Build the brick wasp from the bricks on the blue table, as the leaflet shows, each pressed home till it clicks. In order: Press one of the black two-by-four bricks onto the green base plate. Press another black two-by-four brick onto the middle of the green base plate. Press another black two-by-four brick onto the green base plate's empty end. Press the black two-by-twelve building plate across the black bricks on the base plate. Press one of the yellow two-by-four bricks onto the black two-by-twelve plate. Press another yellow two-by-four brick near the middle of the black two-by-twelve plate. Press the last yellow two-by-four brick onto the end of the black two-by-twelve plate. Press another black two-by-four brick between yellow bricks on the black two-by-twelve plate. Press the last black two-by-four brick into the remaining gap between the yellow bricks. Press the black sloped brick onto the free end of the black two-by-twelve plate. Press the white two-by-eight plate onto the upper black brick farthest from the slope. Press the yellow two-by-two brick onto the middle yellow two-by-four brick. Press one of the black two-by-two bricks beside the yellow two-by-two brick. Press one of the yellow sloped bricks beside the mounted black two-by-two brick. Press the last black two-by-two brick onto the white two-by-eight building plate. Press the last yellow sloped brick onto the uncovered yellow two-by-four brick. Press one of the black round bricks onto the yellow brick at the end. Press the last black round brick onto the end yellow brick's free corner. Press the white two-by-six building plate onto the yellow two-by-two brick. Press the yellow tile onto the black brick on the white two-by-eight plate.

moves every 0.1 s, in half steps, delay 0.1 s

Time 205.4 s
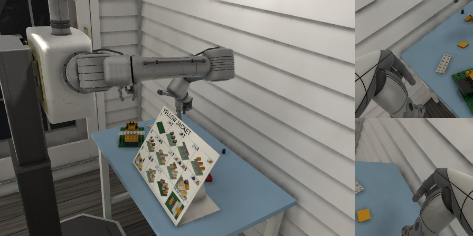C527 R514665582503599511534488593035t513515634i516584635m507547580r489543571e536570486 L439671642505599484404500473027t514479634i516420635m507453579r489456571e326602646

R523498408510462508500 L473478586519488508500
R524502404508462507500 L475482576515492506500
R527508398505464509500 L479484561511494505500
R532510396504466510500 L485486546507496503500
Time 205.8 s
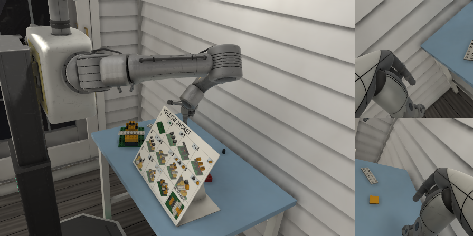C527 R518664565495598518509482598034t513516634i516585635m507547580r489543571e537562469 L433667661501600496406500465026t514479634i516420635m507453580r489457571e324592647

R540516397500470515500 L489492526
R551522402494474519500e492464520
R561530410489480521500e497488533 L498498499
R564540418485484522500
